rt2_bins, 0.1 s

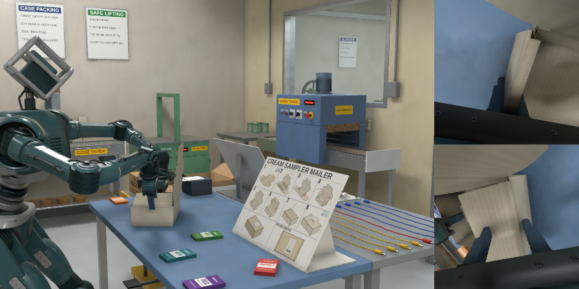R 472 -53 896, 5 47 -88, -8 -88 -47, 54. L 493 173 815, 0 0 -100, -11 -99 0, 9. Base. Camera 573 -1798 1327, 8 99 -13, 100 -8 -1

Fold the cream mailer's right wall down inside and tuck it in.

0 128 129 124 118 129 128 134 128 128 128 128 128 128 241 128 128 128
